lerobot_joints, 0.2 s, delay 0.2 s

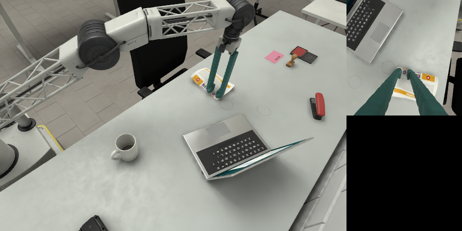R joints -63 59 30 0 91 148, 583 1013 779, 0 0 -100, -100 -7 0, 28. Torso joints 185. Camera 943 306 1535, -41 45 -79, 70 71 4
{"j1.pos": -62.6, "j2.pos": 58.6, "j3.pos": 30.3, "j4.pos": 0.2, "j5.pos": 91.2, "j6.pos": 148.4, "grip.pos": 15, "t1.pos": 184.6}

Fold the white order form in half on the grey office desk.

{"j1.pos": -62.7, "j2.pos": 59.7, "j3.pos": 25.5, "j4.pos": 0.1, "j5.pos": 94.9, "j6.pos": 148.4, "grip.pos": 15, "t1.pos": 184.8}
